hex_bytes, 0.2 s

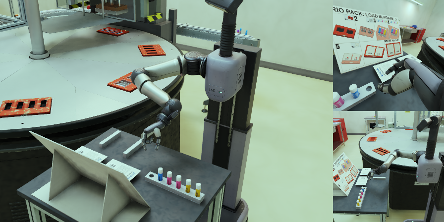R -42 790 1167, 3 76 -65, -100 -1 -5, 18, tips 13 18 104, 13 61 105, 5 36 62, -8 34 55. Base. Camera 1791, 1 47 88, 100 -3 0

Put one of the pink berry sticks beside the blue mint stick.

8CA7018C98A37EA761C6D800800800800800800800800800800800800800800800
